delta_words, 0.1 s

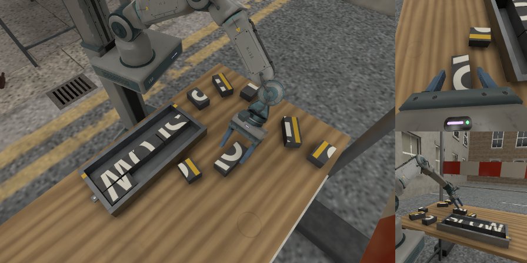R 103 628 337, -45 77 -45, -71 -1 70, 77. Base. Camera 698, -2 83 56, 100 2 0

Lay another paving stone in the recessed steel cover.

R down 8
